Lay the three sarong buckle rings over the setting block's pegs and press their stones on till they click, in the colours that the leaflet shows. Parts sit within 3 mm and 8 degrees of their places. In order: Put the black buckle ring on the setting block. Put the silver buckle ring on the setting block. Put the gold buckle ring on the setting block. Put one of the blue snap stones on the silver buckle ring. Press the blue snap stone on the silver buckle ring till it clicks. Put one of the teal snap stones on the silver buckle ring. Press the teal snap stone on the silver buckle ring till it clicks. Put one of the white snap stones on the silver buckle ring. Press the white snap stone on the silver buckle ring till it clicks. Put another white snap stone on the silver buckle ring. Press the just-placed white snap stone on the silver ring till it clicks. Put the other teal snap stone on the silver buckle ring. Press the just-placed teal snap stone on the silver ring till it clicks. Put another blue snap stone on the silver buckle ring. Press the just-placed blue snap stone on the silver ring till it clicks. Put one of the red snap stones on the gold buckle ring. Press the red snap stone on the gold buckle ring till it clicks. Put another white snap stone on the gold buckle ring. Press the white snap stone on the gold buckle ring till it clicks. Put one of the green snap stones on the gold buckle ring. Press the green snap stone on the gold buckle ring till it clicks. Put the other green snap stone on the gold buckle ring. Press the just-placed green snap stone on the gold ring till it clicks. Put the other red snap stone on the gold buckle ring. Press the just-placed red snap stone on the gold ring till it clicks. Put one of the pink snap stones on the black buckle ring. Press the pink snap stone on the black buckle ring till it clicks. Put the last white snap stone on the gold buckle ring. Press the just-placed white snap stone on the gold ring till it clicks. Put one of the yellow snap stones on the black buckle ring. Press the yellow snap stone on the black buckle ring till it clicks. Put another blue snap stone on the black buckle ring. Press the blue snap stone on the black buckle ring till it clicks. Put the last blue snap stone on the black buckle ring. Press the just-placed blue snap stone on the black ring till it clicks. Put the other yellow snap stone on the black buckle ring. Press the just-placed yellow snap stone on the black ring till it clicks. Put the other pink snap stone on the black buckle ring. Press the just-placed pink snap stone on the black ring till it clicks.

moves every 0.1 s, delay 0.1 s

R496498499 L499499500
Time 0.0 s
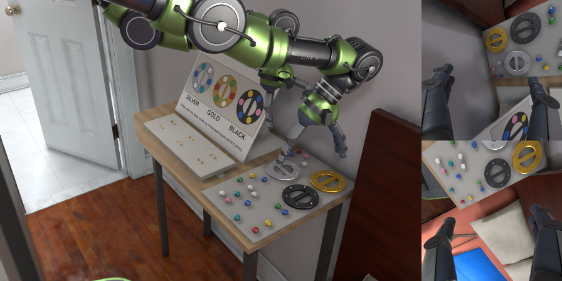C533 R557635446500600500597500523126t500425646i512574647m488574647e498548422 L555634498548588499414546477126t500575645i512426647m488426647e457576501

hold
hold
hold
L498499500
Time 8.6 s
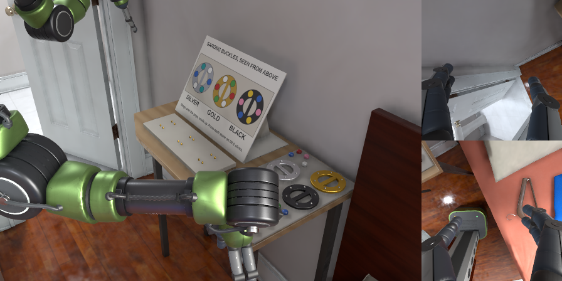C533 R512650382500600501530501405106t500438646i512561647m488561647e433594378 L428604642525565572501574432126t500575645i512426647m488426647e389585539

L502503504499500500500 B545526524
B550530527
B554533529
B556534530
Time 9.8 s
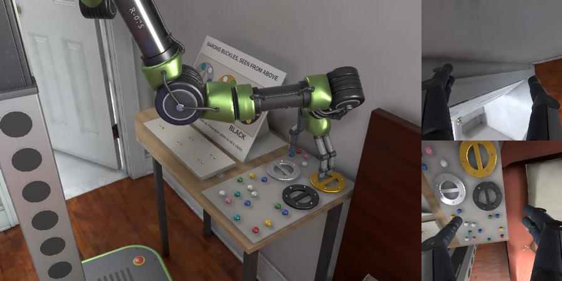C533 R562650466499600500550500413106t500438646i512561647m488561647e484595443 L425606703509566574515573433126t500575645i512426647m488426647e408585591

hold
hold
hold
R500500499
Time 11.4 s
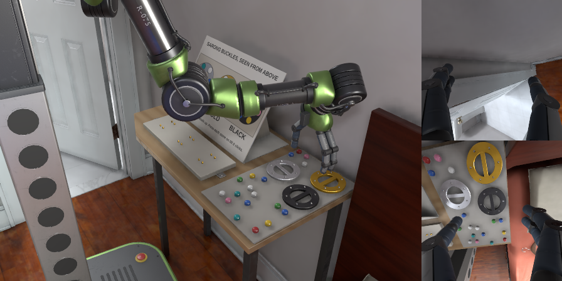C533 R563651467499600500550500414106t500438646i512561647m488561647e486595445 L424606704508566575516573434126t500575645i512426647m488426647e408585593

R499525499e501524500 L499524498e501524500
R500531499e501527500 L500530499e501528499
R500533499e501527500 L500532499e500528499
R500531499e501527500 L500530499e500528499
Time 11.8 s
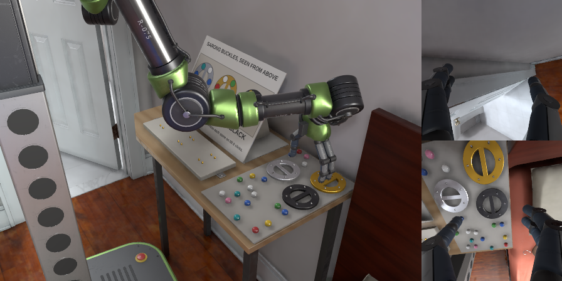C533 R563662467499600500550500414106t500438646i512561647m488561647e486603445 L424616704508566575516573434126t500575645i512426647m488426647e408593593

R499526499e501527500 L499525498e500527500
R499518499e501525500 L499517498e501524502
hold
hold
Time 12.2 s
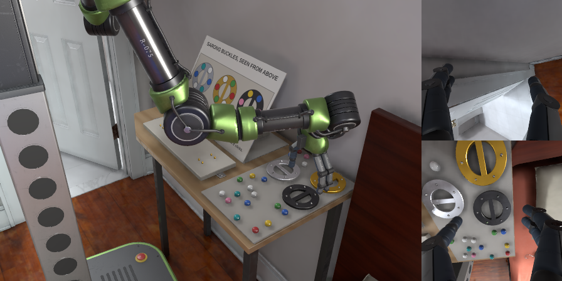C533 R563667467499600500550500414106t500438646i512561647m488561647e486611445 L424622704508566575516573434126t500575645i512426647m488426647e408601593

hold
hold
R495501496500502500500 L499500499
R491503494500504500500
R490511494500507500500
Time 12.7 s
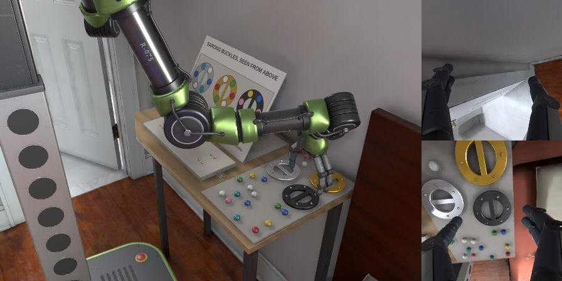C533 R562667467499600500549500413106t500438646i512561647m488561647e484612445 L424622704508566575516573434126t500575645i512426647m488426647e408602593

R492519495500508499500
R495520497500507499500
R497517498
R499510499
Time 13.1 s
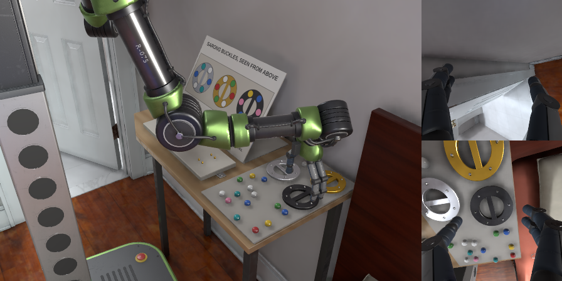C533 R560673466500600500542500409106t500438646i512561647m488561647e481613444 L424622704508566575516573434126t500575645i512426647m488426647e408602593

R500506499500501500500
R500503499
hold
hold
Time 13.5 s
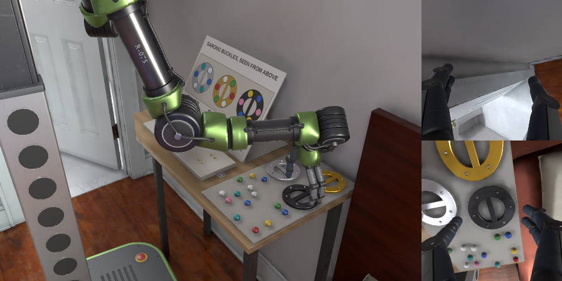C533 R560675466500600500541500409106t500438646i512561647m488561647e481613444 L424622704508566575516573434126t500575645i512426647m488426647e408602593

hold
R500505499
R500511500500500499500
R500515500
R500516500
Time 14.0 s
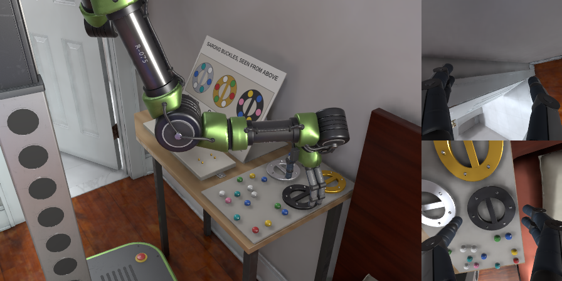C533 R560677466500600500541500409106t500438646i512561647m488561647e481613445 L424622704508566575516573434126t500575645i512426647m488426647e408602593

R500514499
R500511499500500500500t500504500i500496500m500496500
R500507499i500495500m500495500
R500504499t500504500
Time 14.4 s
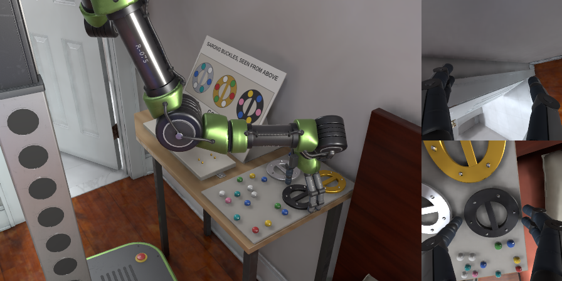C533 R560682466500600500541500409101t500440646i512558647m488558647e482613445 L424622704508566575516573434126t500575645i512426647m488426647e408602593

R499503499t500505500i500495500m500495500
Ri500495500m500499500
Rt500506500i500499500
Rt500506500
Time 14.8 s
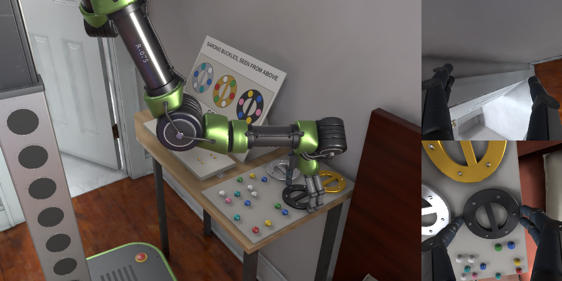C533 R560682466500600500541500409099t500440645i512556646m488558646e482613445 L424622704508566575516573434126t500575645i512426647m488426647e408602593

Rt500507500i500501500
Rt500503501i500499500
Rt500506502i500495501m500495501
Rt500508502i500493501m500493501
Rt500508501i500494501m500494501
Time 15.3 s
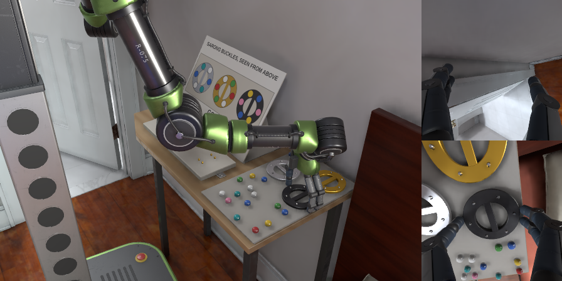C533 R560682466500600500541500409098t500442645i512555647m488558646e482613445 L424622704508566575516573434126t500575645i512426647m488426647e408602593

hold
R499501499
hold
R499497499
R499490499
R496481501
R490471504
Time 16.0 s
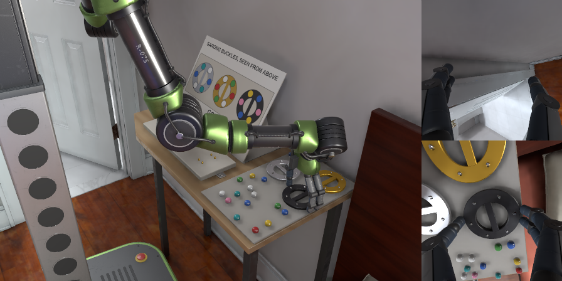C533 R560681466500600500541500409095t500444645i512556647m488556647e481613445 L424622704508566575516573434126t500575645i512426647m488426647e408602593

R477469510
R461473518
R448481524
R439488529
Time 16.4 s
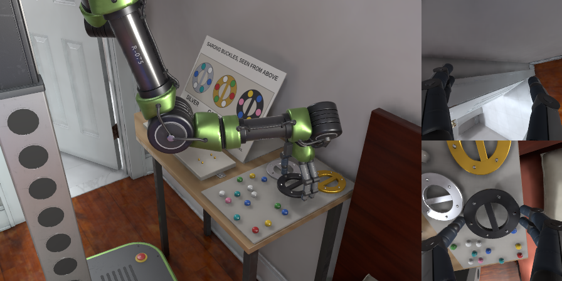C533 R550671471501600499541499409095t500444645i512556647m488556647e471616445 L424622704508566575516573434126t500575645i512426647m488426647e408602593

R436494531
R435498533
R436499535
R438500538
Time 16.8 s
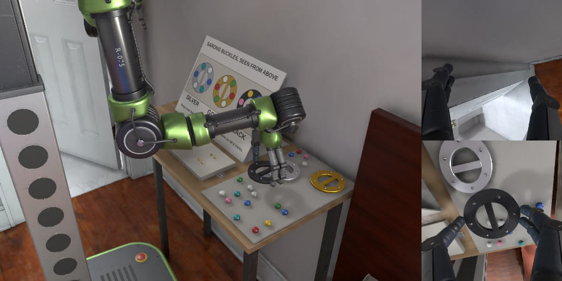C533 R529669482501600499541499409095t500444645i512556647m488556647e453617443 L424622704508566575516573434126t500575645i512426647m488426647e408602593

R440499541
R443500544
R448500545502500501500
R454501545
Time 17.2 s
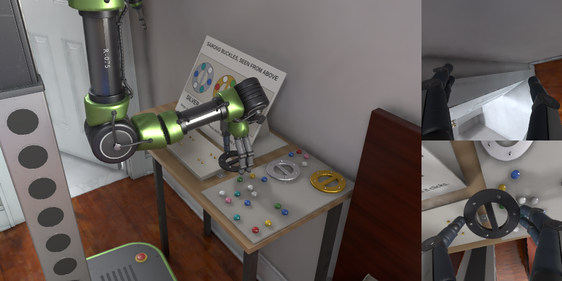C533 R512669495501600499541498409095t500444645i512556647m488556647e443616437 L424622704508566575516573434126t500575645i512426647m488426647e408602593

R461503540
R468505534
R477507524
R487509514
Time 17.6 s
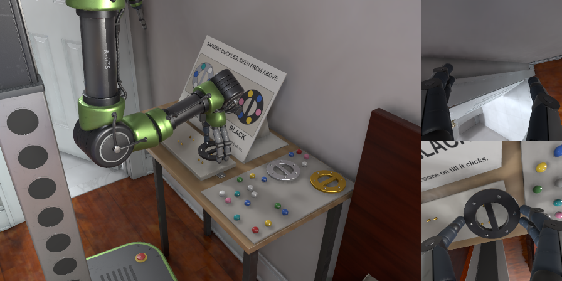C533 R499670508500600499541499409095t500444645i512556647m488556647e443616433 L424622704508566575516573434126t500575645i512426647m488426647e408602593

R494508505
R498507501
hold
R500502499
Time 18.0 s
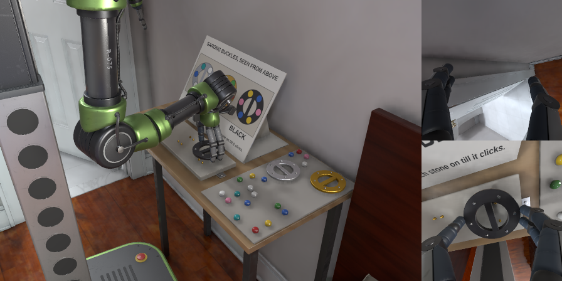C533 R497673510500600500541500409095t500444645i512556647m488556647e443616433 L424622704508566575516573434126t500575645i512426647m488426647e408602593

R500501499
hold
hold
hold
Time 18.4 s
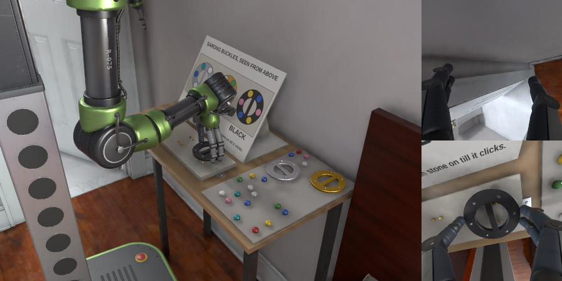C533 R497674510500600500541500409095t500444645i512556647m488556647e443616433 L424622704508566575516573434126t500575645i512426647m488426647e408602593

R498502498
R497505496
R496508495500499500500
R496509494
R497509496
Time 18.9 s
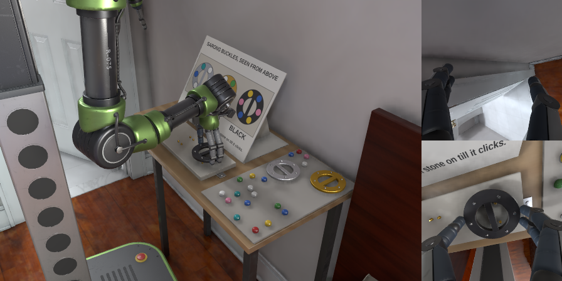C533 R496675509500600500541500409095t500444645i512556647m488556647e442616432 L424622704508566575516573434126t500575645i512426647m488426647e408602593

R498508497
R499507499
R500506499
R500505499
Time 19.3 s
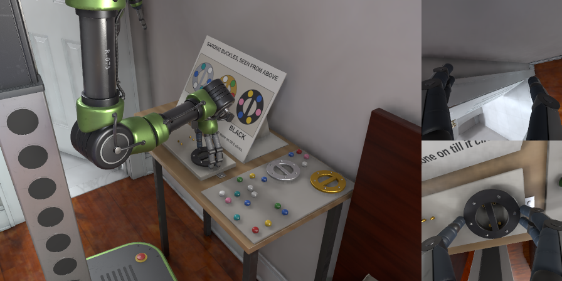C533 R496678509500600500542500409095t500444645i512556647m488556647e442616432 L424622704508566575516573434126t500575645i512426647m488426647e408602593

R500504499
hold
hold
hold
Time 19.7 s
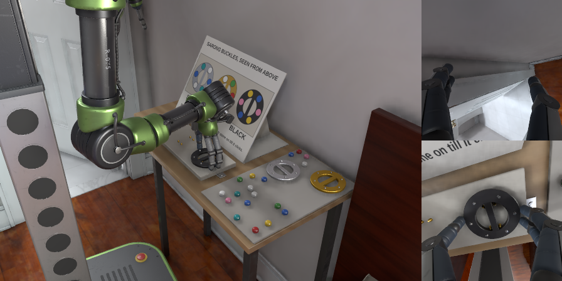C533 R496679509500600500542500409095t500444645i512556647m488556647e442616432 L424622704508566575516573434126t500575645i512426647m488426647e408602593

Rt500503500i500497500m500498500
Rt500499500i500500501m500500501
R500500499t500498500i500502500m500502500
R500498498t500497500i500503500m500503500
R500493498t500496500i500504500m500504500
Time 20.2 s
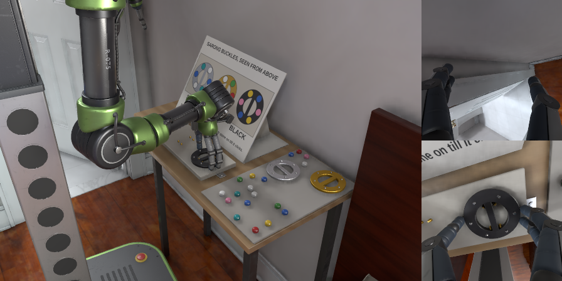C533 R496679509500600499542499409099t500442645i512558647m488558647e442616432 L424622704508566575516573434126t500575645i512426647m488426647e408602593

R500487498t500499500i500501500m500501500
R502479494501503500500t500496500i500503500m500503500
R505476487500506500500t500497500m500502500
R512478475500512500500
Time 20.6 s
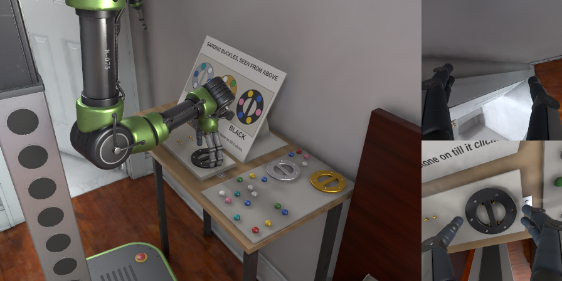C533 R496674508500600500539500408106t500438645i512561647m488561647e441616431 L424622704508566575516573434126t500575645i512426647m488426647e408602593

R518483464500517500500
R524490456500521500500
R528494454500523500500
R534498458499523500500
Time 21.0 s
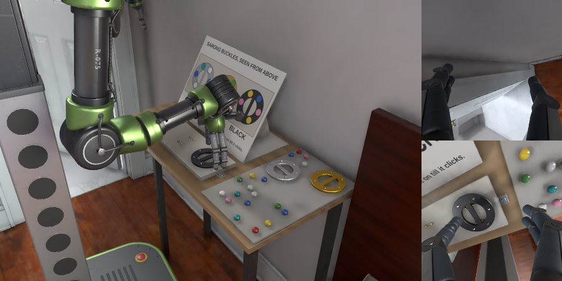C533 R503669495500600501519501402107t500437645i512561647m488561647e434615431 L424622704509566575516573434126t500575645i512426647m488426647e408602593

R540500465499524500500
R547500477499524499500
R552500488499524499500
R554500499499523499500
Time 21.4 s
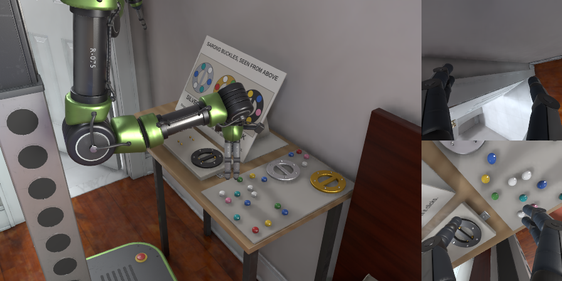C533 R518669487500600500492500400107t500437645i512561647m488561647e437616436 L424622704508566575516573434126t500575645i512426647m488426647e408602593

R554500507500523500500
R553499512500523499500
R552499516500523499500
R550501517500522499500
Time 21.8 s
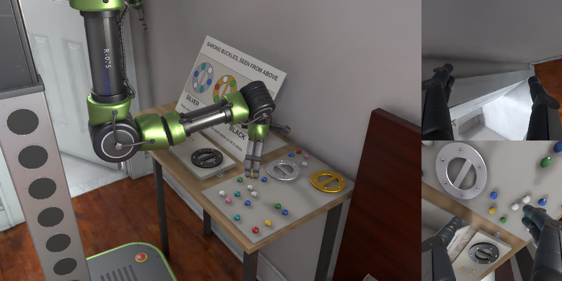C533 R535669490499600500466500406107t500437645i512561647m488561647e449617441 L424622704508566575516573434126t500575645i512426647m488426647e408602593

R548503517500519499500
R542508514
R534511511500506499500
R520513506
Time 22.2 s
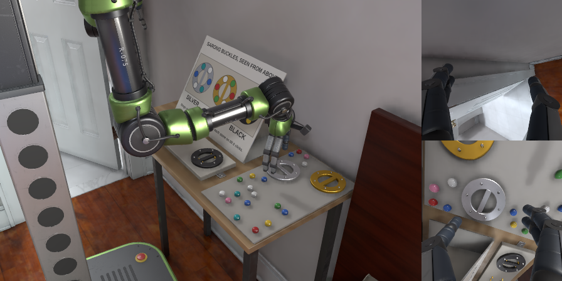C533 R550672495500600500451500413107t500437645i512561647m488561647e462617446 L424622704508566575516573434126t500575645i512426647m488426647e408602593

R510511502
R503508500
R500505499
hold
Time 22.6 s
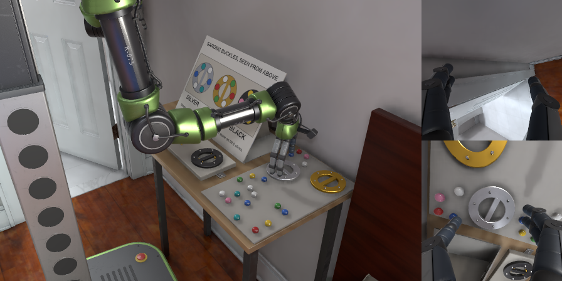C533 R553675496500600500451500413107t500437645i512561647m488561647e464616447 L424622704508566575516573434126t500575645i512426647m488426647e408602593

hold
hold
hold
R500505499
R500511499500500501500
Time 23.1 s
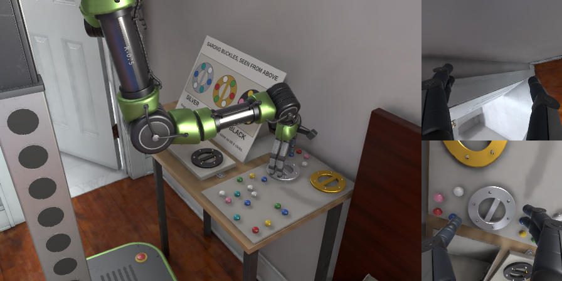C533 R553676496500600500451500413107t500437645i512561647m488561647e464617447 L424622704508566575516573434126t500575645i512426647m488426647e408602593

R499515499
R499516499
R499514499
R500511499t500505501i500496500m500497500
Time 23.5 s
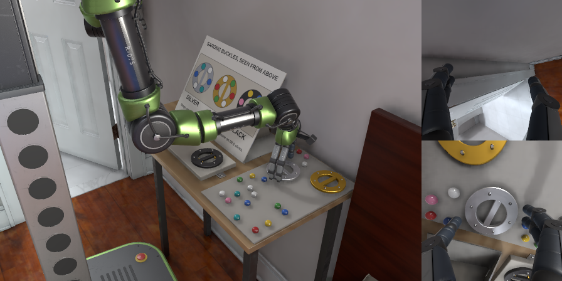C533 R553681496499600500451499413107t500437645i512561647m488561647e465616448 L424622704508566575516573434126t500575645i512426647m488426647e408602593

R500507499t500506501m500496500
Rt500505500i500496500
R499503499t500505500i500495500m500495500
Rt500505500
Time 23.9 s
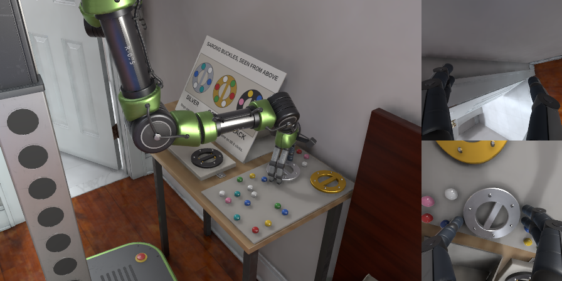C533 R553682496499600499451499413099t500442645i512558646m488558646e465616448 L424622704508566575516573434126t500575645i512426647m488426647e408602593

Rt500506500i500494500m500494500
R500503499500500500500i500494500m500494500
Rt500507501i500493501m500494501
Rt500507501i500493501m500493501
Ri500498501
Rt500502501
hold
R499502498t500503501m500498501
R499501498t500506501i500495501m500496501
Rt500508501i500494501m500495501
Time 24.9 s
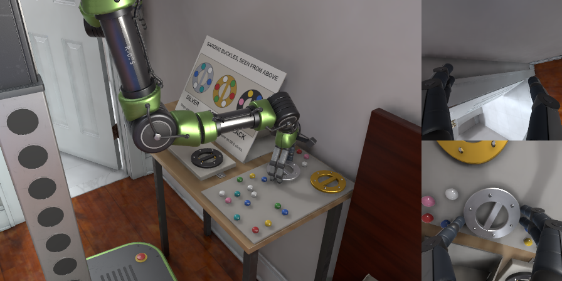C533 R553682496500600499451499413097t500443645i512557646m488557646e465616448 L424622704508566575516573434126t500575645i512426647m488426647e408602593

R499496499
R499490498
R495481497500499500500
R489471495500496500500
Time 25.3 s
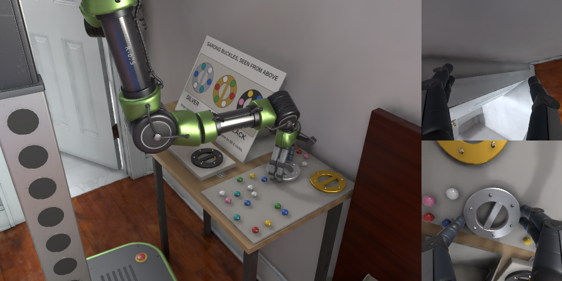C533 R553679496499600499451499413095t500444646i512557647m488556647e465616448 L424622704508566575516573434126t500575645i512426647m488426647e408602593

R476469491500490500500
R462473485500484500500
R450481481500479500500
R444489478500477500500
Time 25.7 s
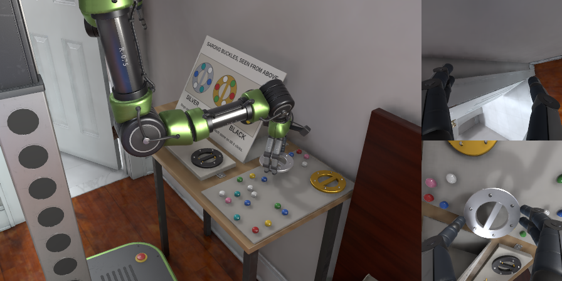C533 R542671493500600499464499407095t500444646i512557647m488556647e456617444 L424622704508566575516573434126t500575645i512426647m488426647e408602593

R441494480500475500500
R440498483500475501500
R439499492500475501500
R439500501500475501500
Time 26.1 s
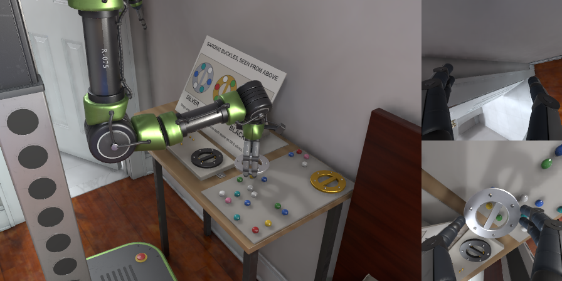C533 R523669487500600499492499400095t500444646i512557647m488556647e441616438 L424622704508566575516573434126t500575645i512426647m488426647e408602593

R442500514500475501500
R446500525501475501500
R453500536501475501500
R458500543501475501500
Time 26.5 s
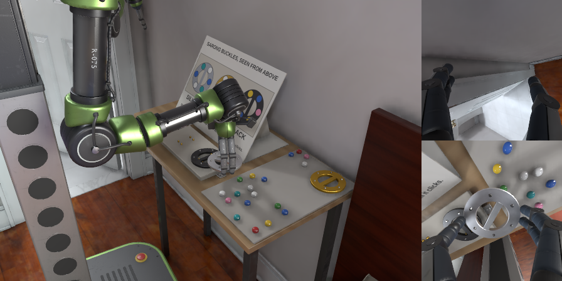C533 R505669494500600499520499402095t500444646i512557647m488556647e435615431 L424622704508566575516573434126t500575645i512426647m488426647e408602593

R464500549501475500500
R466499552501475500500
R468499553501476501500
R468499554501476501500
